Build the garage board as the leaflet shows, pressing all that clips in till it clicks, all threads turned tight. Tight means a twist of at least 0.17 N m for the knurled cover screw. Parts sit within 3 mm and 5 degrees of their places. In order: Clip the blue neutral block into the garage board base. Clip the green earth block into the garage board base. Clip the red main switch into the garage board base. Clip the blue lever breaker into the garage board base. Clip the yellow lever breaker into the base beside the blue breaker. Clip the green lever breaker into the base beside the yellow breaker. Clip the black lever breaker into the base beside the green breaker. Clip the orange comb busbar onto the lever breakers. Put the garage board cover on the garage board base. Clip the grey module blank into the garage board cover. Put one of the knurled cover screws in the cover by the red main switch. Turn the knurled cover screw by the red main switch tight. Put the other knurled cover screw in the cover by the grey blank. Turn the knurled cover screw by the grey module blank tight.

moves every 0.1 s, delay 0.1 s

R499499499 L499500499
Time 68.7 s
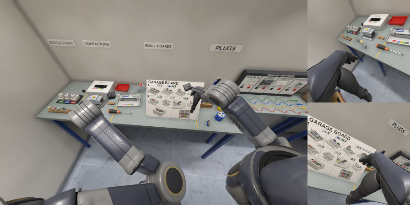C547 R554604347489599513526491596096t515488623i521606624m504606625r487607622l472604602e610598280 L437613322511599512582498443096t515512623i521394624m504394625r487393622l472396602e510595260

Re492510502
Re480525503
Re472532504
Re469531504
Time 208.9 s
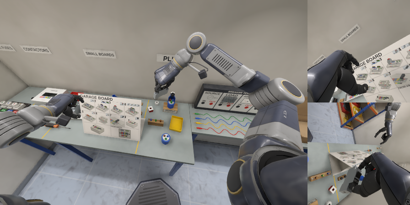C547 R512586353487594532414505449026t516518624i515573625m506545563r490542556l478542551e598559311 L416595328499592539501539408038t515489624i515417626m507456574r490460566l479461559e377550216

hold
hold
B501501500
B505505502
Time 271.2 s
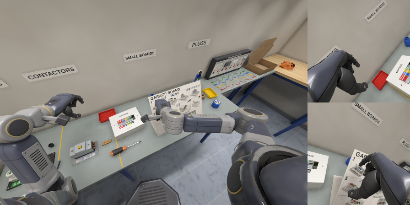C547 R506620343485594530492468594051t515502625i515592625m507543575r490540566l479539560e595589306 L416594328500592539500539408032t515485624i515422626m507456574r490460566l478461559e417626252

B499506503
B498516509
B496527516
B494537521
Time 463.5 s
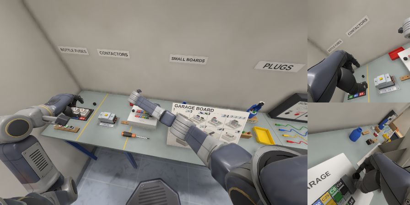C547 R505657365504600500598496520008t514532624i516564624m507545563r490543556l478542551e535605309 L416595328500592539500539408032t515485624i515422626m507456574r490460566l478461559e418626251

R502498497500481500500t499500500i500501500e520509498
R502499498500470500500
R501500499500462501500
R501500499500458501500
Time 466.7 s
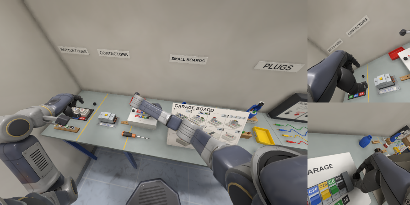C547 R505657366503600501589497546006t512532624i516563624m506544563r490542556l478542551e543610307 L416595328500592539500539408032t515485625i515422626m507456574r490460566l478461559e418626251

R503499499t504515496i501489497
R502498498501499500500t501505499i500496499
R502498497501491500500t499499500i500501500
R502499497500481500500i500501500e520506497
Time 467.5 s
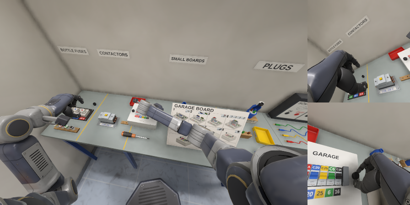C547 R505657365502600503554496584009t512531624i515566625m506545563r490543556l478542551e555614303 L416595328500592539500539408032t515485625i515422626m507456574r490460566l478461559e418627251

R500500499500455501500e541505484
R500500499500457501500
R500499499500461500500i501498499
R500499500500468500500i501497499e524492497
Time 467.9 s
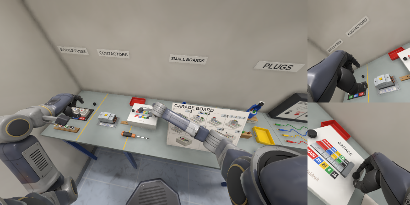C547 R504657365500600503485497599010t512531624i515567625m506545563r490543556l478542551e576616295 L415595328500592539500539408032t515485625i515422626m507456574r490460566l478461559e417626251

R500499500500482501500
Ri501497499
hold
Ri501497500
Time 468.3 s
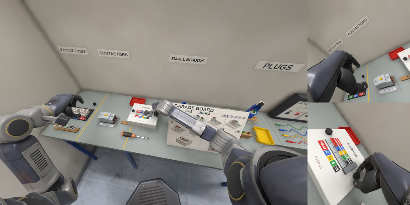C547 R504657365498600503470496595009t512531624i516565624m506545563r490543556l478542551e579614295 L416595328500592539500539408032t515485624i515422626m507456574r490460566l478461559e417626251

hold
R500500500500504500500
R500501500500508500500t501500499i500497499
R500501500i500497499
R500500500500502500500
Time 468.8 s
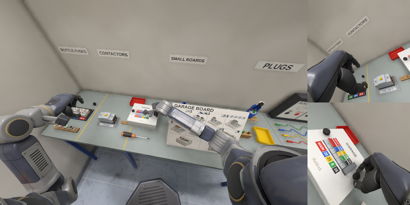C547 R504657366498600503475496597009t512530624i516564624m506545563r490543556l478542551e578615296 L416595328500592539500539408032t515485625i515422626m507456574r490460566l478461559e417626252

Rt501501500
Rt504500501i499502501m500499511r500497510l501497509
Rt504508499i500496500m500499510r500498509l501497508
Rt504520494i502485495m500500506r500499505l501499504
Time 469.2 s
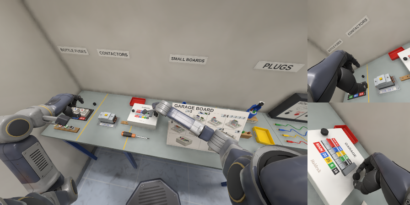C547 R504657366498600503477497597010t513529624i516565624m506543568r490540561l479539555e577615296 L416595328500592539500539408032t515485625i515422626m507456574r490460566l478461559e417626251

Rt504530487i504473488m500500498r500501498l500501498
Rt505531486i505472487l501500497
R500499499501501500500t505532486i503472487m500500497r500500497l501501498
R499499499501504500500i501472487m500500497r500500497l501501498
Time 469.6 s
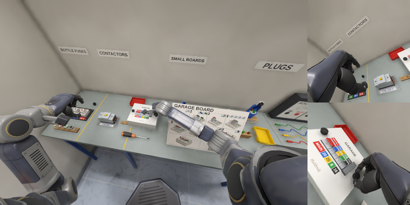C547 R504657366498600503477497597005t513533623i518562624m506543569r490541561l479539555e577615295 L415595328500592539500539408032t515485625i515422626m507456574r490460566l478461559e417626252

R500499500500507500500t507531486m500500497l500500498
R500499500500512500500t508531486m500500497r500501497l500500498
R500499500500516500500
R500499500500512500500m500501498r500501498l500501498
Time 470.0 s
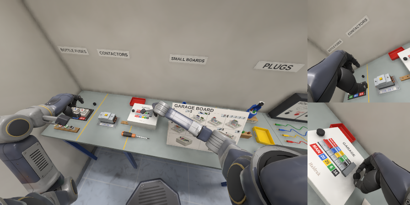C547 R504657366499600503488496599005t512533623i517562624m507543566r490541559l479540553e575616296 L416595328500592539500539408032t515485625i515422626m507456574r490460566l478461559e417626252

hold
hold
Rt509532486m500501499r500501499l500501499
R500499500501502500500
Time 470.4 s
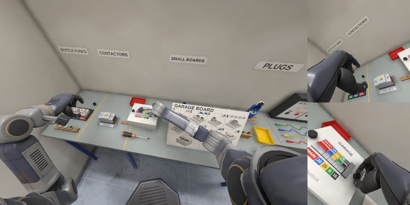C547 R504657366499600503498497600006t512533623i517562624m507544564r490542557l478541551e572617297 L416595328500592539500539408032t515485624i515422626m507456574r490460566l478461559e417626252

R500499500501511500500e491498507
R499499500500520500500
R499499500500516499500
Rt510532485
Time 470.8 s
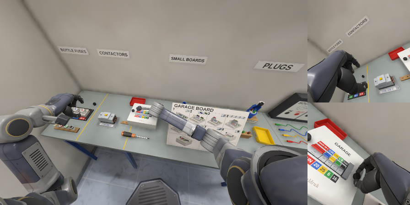C547 R504657366500600503513497599006t512532623i517562624m507545563r490543556l478542551e569616298 L415594328500592539500539408032t515485624i515422626m507456574r490460566l478461559e417626252

hold
hold
R500499500500511501500
R500499500500521500500
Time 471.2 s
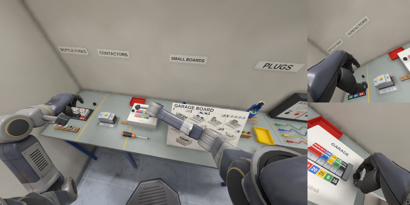C547 R504657366501600503519496598006t512533623i517562624m507545563r490543556l478542551e567616299 L415594328500592539500539408032t515485625i515422626m507456574r490460566l478461559e417626252

R499499500500516500500
R499499500501506500500
Rt512532485
hold
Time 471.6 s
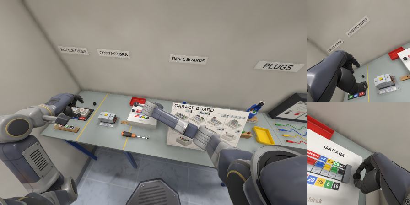C547 R504657366501600503538496592006t512533623i517562624m507545563r490543556l478542551e562616301 L416594328500592539500539408032t515485625i515422626m507456574r490460566l478461559e417626252

R500499500500502500500
R500499500500512500500
R500499500500521500500
R499499500500516500500
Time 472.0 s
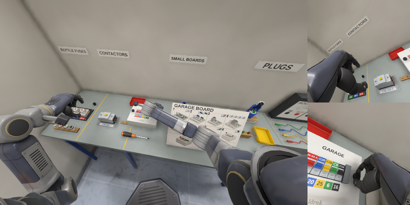C547 R504657366501600503545497589006t513533623i517562624m507545563r490543556l478542551e559615302 L415594328500592539500539408032t515485624i515422626m507456574r490460566l478461559e417626252

hold
hold
hold
R500499500500512500500e489493507
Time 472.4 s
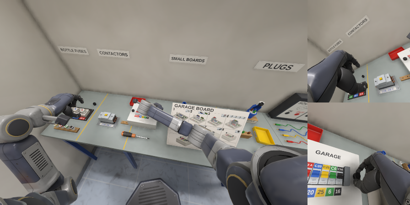C547 R504657366502600503557497582006t513533623i517562624m507545563r490543556l478542551e555615303 L416594328500592539500539408032t515485625i515422626m507456574r490460566l478461559e417626252

R500499500500522500500
R500498500500516500500
R500498499500506500500
Rt513532485i504472487
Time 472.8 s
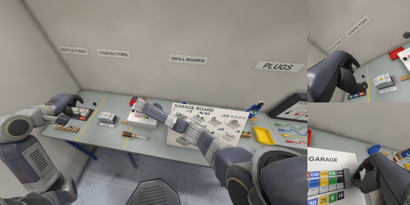C547 R504657366502600502572497569006t512533623i517562624m507545563r490543556l478542551e550612305 L416595328500592539500539408032t515485625i515422626m507456574r490460566l478461559e418626252

hold
R500499500500502500500
R500499500500512500500
R500499500500521500500
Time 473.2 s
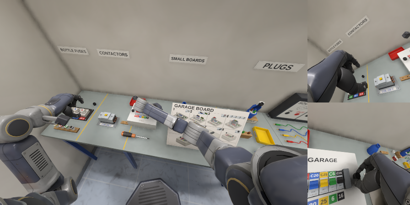C547 R504657366502600502573497568006t513533623i515563624m507545563r490543556l478542551e549612305 L416594328500592539500539408032t515485624i515422626m507456574r490460566l478461559e417626252

R500499500500516500500
hold
R501498500501502500500
hold
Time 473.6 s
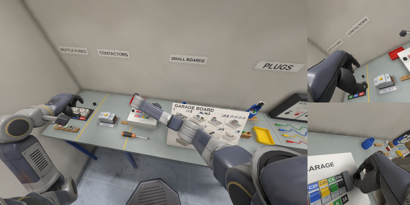C547 R504657366503600501585497552006t513533623i515562624m507545563r490543556l478542551e544610307 L416595328500592539500539408032t515485624i515422626m507456574r490460566l478461559e418626252

Rt513532485i505473488
R501499500500501500500
R501499500500506500500
R500498500500510500500
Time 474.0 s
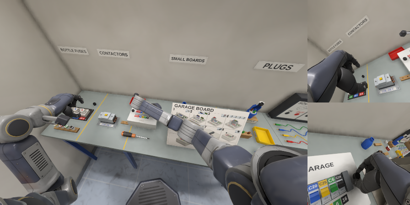C547 R504658367503600501586497551006t513533623i517563624m507545563r490543556l478542551e544610307 L416594328500592539500539408032t515485625i515422626m507456574r490460566l478461559e417626252

R500499500500508500500
hold
hold
R501498500500512500500
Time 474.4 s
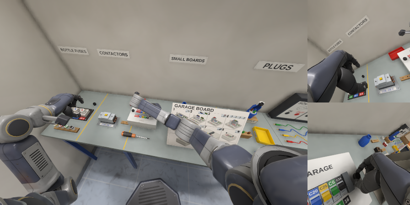C547 R504658367503600501590497543006t512533623i517563624m507545563r490543556l478542551e541609307 L416595328500592539500539408032t515485624i515422626m507456574r490460566l478461559e418626252

R501498500500522500500t515532485i504472487
R500499500500517500500
hold
hold
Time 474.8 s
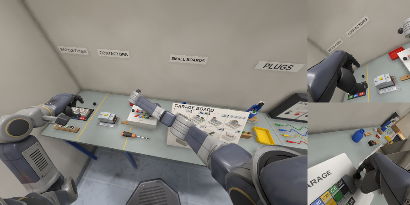C547 R504658367503600500597497524006t511533623i516562624m507545563r490543556l478542551e535605308 L416595328500592539500539408032t515485625i515422626m507456574r490460566l478461559e418626251

hold
R502498498t509517494i502486495
Rt500501500i500500501
R502497497t500499500i500502500
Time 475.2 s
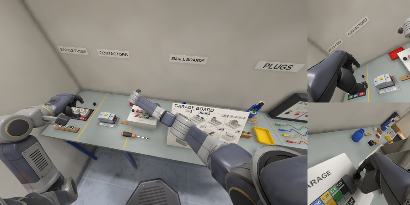C547 R504657366503600500597497524007t511532623i516563624m507545563r490543556l478542551e535605308 L416595328500592539500539408032t515485625i515422626m507456574r490460566l478461559e418626251

R502497497500499500500t501498500i500502500
R502498497500490500500
R502499498500479500500e522510497
R501500498500465500500
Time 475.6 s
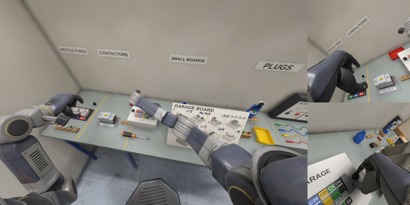C547 R504657366503600501594497534010t511530623i516565625m507545563r490543556l478542551e537607308 L416595328500592539500539408032t515485625i515422626m507456574r490460566l478461559e418626251

R501501498500454500500
R501501498500450501500e549517485
R501500498500450501500
R501499499500449501500e548508482
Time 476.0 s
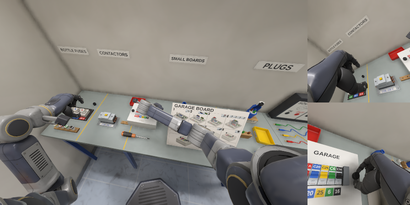C547 R504657366502600502552497586011t512530623i516566625m507545563r490543556l478542551e555614303 L416595328500592539500539408032t515485624i515422626m507456574r490460566l478461559e417626252

R500500499500450500500
R500500499501456500500i500499499e537499487
R500499500501464501500
R501498500500479501500i500498499
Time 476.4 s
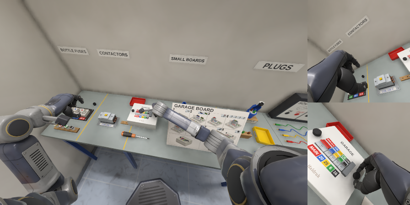C547 R504657366500600504485496599011t512530623i516567625m507545563r490543556l478542551e574616296 L415595328500592539500539408032t515485625i515422626m507456574r490460566l478461559e417626251

hold
R500499499500499500500i500498500
hold
R500500500500501500500
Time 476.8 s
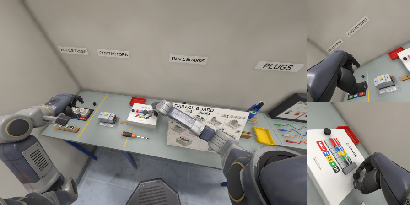C547 R504657366499600503472496596011t512530623i515566624m507545563r490543556l478542551e578615295 L416595328500592539500539408032t515485625i515422626m507456574r490460566l478461559e418626251

R501501501500505500500i500498500
R501501501500508500500
R500501500500506500500t504503500m500498511r500498510l501497509
Rt504510498i501493498m500498508r500498507l501498506
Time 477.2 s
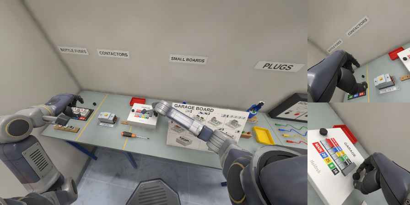C547 R504657367499600503480496598010t512529624i516564624m507545563r490543556l478542551e576616296 L416595328500592539500539408032t515485625i515422626m507456574r490460566l478461559e417626252

Rt504513497i501491498m500500503r500500502l501500502
Rt503510498i501494499m500500497r500500497l501501498
Rt503511497i501493498r500500497l500500498
Rt504521493i503482494m500500497r500501497l500500498
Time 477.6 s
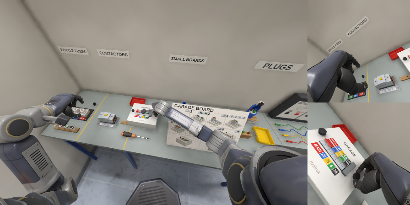C547 R504657367499600503480497598007t513531624i516563624m507543568r490541561l479540555e576616296 L415595328500592539500539408032t515485624i515422626m507456574r490460566l478461559e417626252

Rt506532486i505472487r500501498
R500499500500503500500m500500497r500501498l500501498
R500499500500508500500t506533486i505472487m500501498r499501498l500501498
R500499500501513500500m500501498
R500499500501516500500t507533485r500501498l500501499
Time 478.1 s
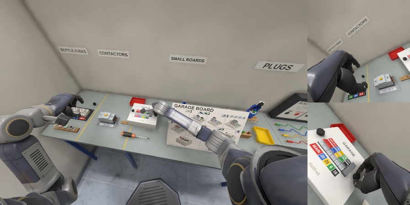C547 R504657367499600503486497599006t512532624i516562624m507544565r490542558l478541552e574616296 L415595328500592539500539408032t515485624i515422626m507456574r490460566l478461559e417626252

R500499500500511500500m500501499
hold
R501499499500501500500
Rt511533485
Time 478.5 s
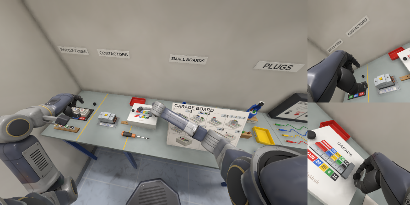C547 R504658367500600503501497600006t509532623i516561624m507545563r490543556l478542551e571617297 L416595328500592539500539408032t515485625i515422626m507456574r490460566l478461559e417626252

R500499500501502500500t510529488i504476490m500500499l500500499
R500499500501512500500t510527489i504478491e491497507
R499499500500520500500t510530488i502475489
R498499499500515500500t509532486i498471486
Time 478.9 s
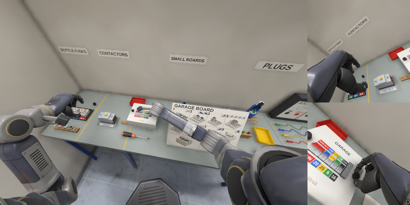C547 R504658367500600504513496599005t511533623i521562625m507545562r490543556l478542550e567616299 L415594328500592539500539408032t515485625i515422626m507456574r490460566l478461559e417626252

Ri504472487
Rt515533485i505473487
Rt516533485
R502499499500502500500
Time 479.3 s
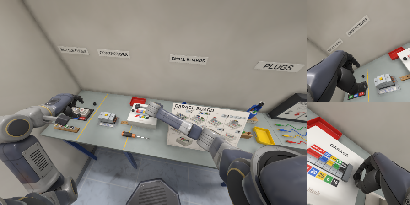C547 R504658367500600504522496598005t507533623i517561624m507545562r490543556l478542550e566616299 L416595328500592539500539408032t515485624i515422626m507456574r490460566l478461559e418626251

R501499499500512500500
R500499500500521500500
R500499499500516500500t517532485
R501498499
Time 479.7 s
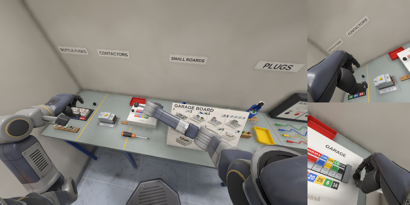C547 R504658367501600503537497593004t506534623i518561624m507545562r490543556l478542550e562616301 L416595328500592539500539408032t515485625i515422626m507456574r490460566l478461559e418626251

Rt521532485
hold
hold
Rt522533484
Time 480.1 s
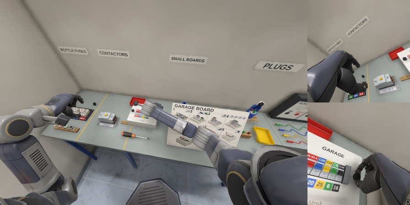C547 R504658367501600503541496591004t506534623i519560624m507545562r490543556l478542550e560616301 L416595328500592539500539408032t515485624i515422626m507456574r490460566l478461559e418626251

Rt512517495i500485495
Rt499500500i500499500
R501498499t500499500i500501500
Rt500498500i500503500
Rt501497500i500503500
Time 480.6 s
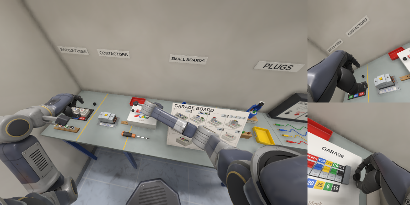C547 R504657367501600503541496591007t505532623i519562625m507545562r490543556l478542550e560616301 L416595328500592539500539408032t515485624i515422626m507456574r490460566l478461559e418626251

hold
Rt501498500
Rt505496500i499502500m500499505r500498504l501498503
Rt507496501i498502500m500498507r500499504l500499503
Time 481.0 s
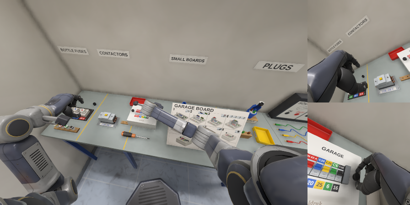C547 R504657367501600503542496591011t506529623i519565625m507545562r490543556l478542550e560616301 L416595328500592539500539408032t515485624i515422626m507456574r490460566l478461559e418626251

Rt507497501i497502500m499499508r500498507l501498506
R501499499t505499501i498502501m499500506r500500504l500499503
Rm500500505r500500504l501498503
Ri499501500m500500502r500500502l501499503
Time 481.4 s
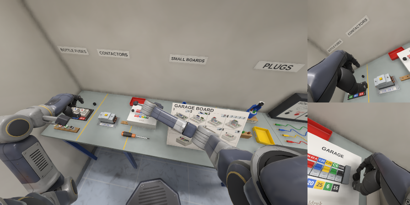C547 R504657367501600503542496591015t514525624i516568625m506543571r490541563l478539556e560616301 L416595328500592539500539408032t515485624i515422626m507456574r490460566l478461559e418626251

Rt501497500i499503500m500500502r500500502
R501498499
R501497499r500499501l500500501
R501496499
R501493498r500499501l500501501
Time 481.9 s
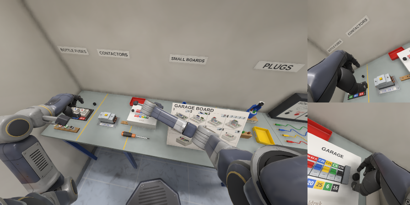C547 R504657367501600503542496591020t515523624i515571625m506543574r490541565l479538559e560615301 L416595328500592539500539408032t515485625i515422626m507456574r490460566l478461559e418626251

R501488497
R501479497
R500466499e500488512
R500456499e499483517
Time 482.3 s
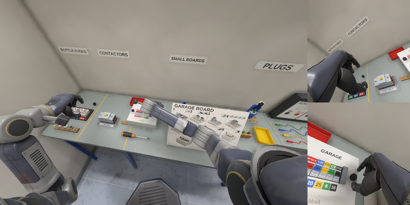C547 R504651366501600504542496591020t515523624i515571625m506543574r490540566l479539560e561615302 L416595328500592539500539408032t515485625i515422626m507456574r490460566l478461559e418626251

R501451499e497482518
R502450499e496481517
R503449498e497479517
R509452496501497500500
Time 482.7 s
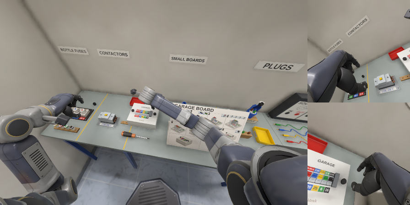C547 R504628366501600504542496591020t515522624i515571625m506543574r490540566l479539560e560605311 L416595328500592539500539408032t515485625i515422626m507456574r490460566l478461559e418626251

R518457493503493499500
R529475490505489499500
R536500487506486498500
R537519486506486498500e545524463
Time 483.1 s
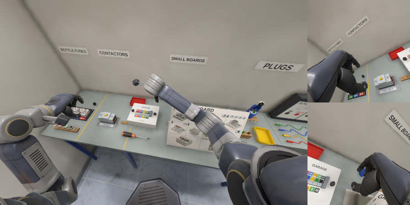C547 R511614364501600508532492594020t515522624i515571625m506543574r490540566l479539560e567603311 L416595328500592539500539408032t515485625i515422626m507456574r490460566l478461559e418626251

R533526487506488498500e540525457
R525525489505490499500e529523458
R516520492503493499500e518517466
R509513495502496499500e510509479
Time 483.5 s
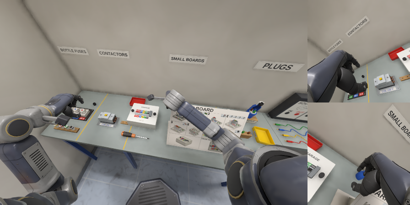C547 R525623360502598518514482597020t515522624i515571625m506543574r490540566l479539560e583614294 L415594328500592539500539408032t515485625i515422626m507456574r490460566l478461559e417626252

R504505498
R501501499
Rr499500501
hold
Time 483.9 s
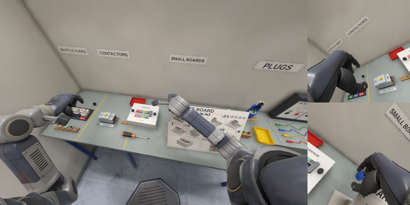C547 R527626359502598519510481598020t515522624i515571625m506543574r490540566l479539560e586616288 L416595328500592539500539408032t515485624i515422626m507456574r490460566l478461559e417626252

R498496500499501501500
R492490502498503501500
R486483505498506501500
R481478507497508501500
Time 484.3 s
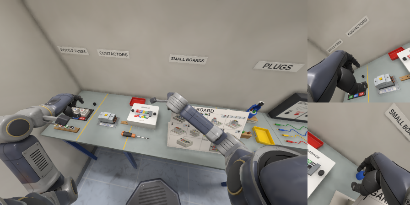C547 R525624359502598517514483598020t515522624i515571625m506543574r490540566l479539560e584615292 L415595328500592539500539408032t515485625i515422626m507456574r490460566l478461559e417626252

R477476508496509501500
R474476508495510501500
R475479507495510501500
R481484505496508501500
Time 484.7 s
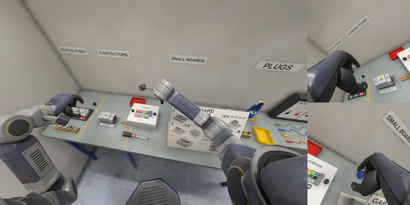C547 R515614363502599510528490596020t515522624i515571625m506543574r490540566l479539560e572606307 L416595328500592539500539408032t515485625i515422626m507456574r490460566l478461559e418626251

R489490503498505501500
R496495501
hold
hold
